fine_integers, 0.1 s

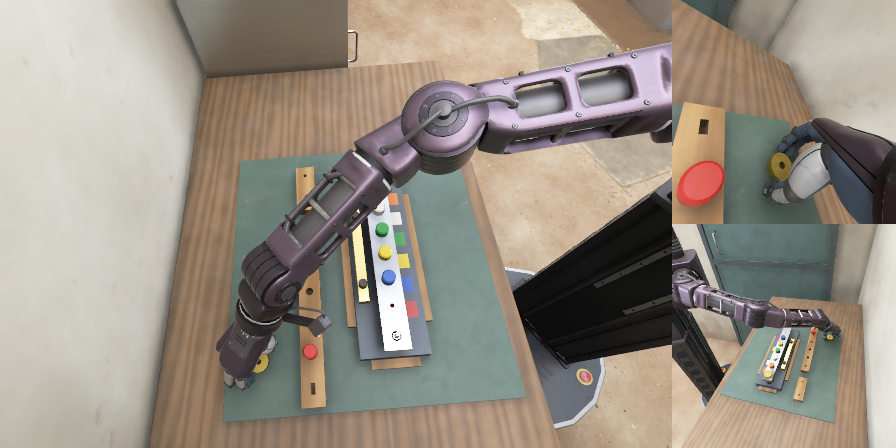R 656 -295 18, 0 0 -100, 96 29 0, 40, tips 13 13 105, 20 65 105, 5 65 106, -8 34 56, -18 33 51. Base. Camera 574 -167 599, -24 -40 -89, -82 56 -3
65611,-29493,1820,-18709,-25225,-34,3967,1303,1305,10452,1990,6546,10518,522,6518,10560,-799,3403,5559,-1804,3273,5058,0,0,0

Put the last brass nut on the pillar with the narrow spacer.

65628,-29495,1820,-18709,-25226,-30,2924,1303,1797,10452,1990,6055,10518,522,5934,10559,-798,3403,5565,-1750,3298,5003,9,10,2
